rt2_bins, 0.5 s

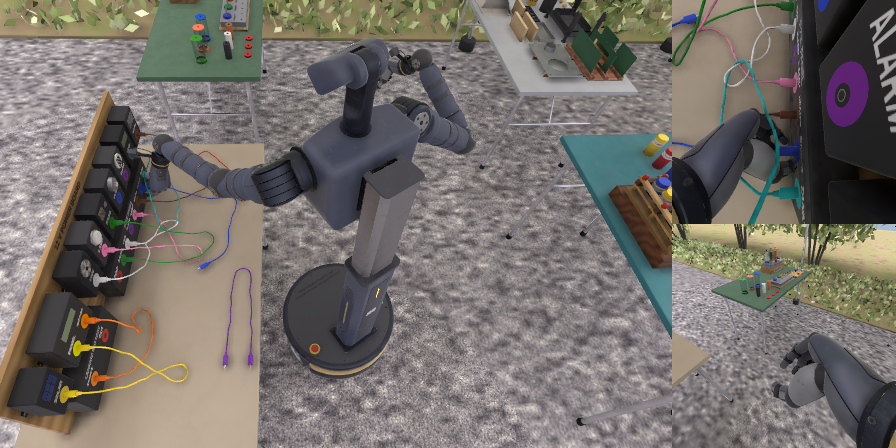R 408 -397 1117, 18 50 -85, 94 -34 0, 13, tips 15 27 124, 16 67 126, 6 43 74, -10 40 66, -22 39 60. L 645 478 851, 58 40 -71, 81 -23 54, 14, tips 16 -26 125, 15 -67 125, 6 -43 73, -10 -41 63, -21 -39 58. Base. Camera -515 529 2057, 43 -38 -82, -59 -80 6

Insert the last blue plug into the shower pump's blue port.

0 128 128 128 128 128 128 221 128 128 128 128 128 128 128 128 128 128 128 128 128 128 128 119 115 131 128 129 124 219 127 127 128 128 129 128 128 128 129 128 128 130 128 128 128 128 128 128
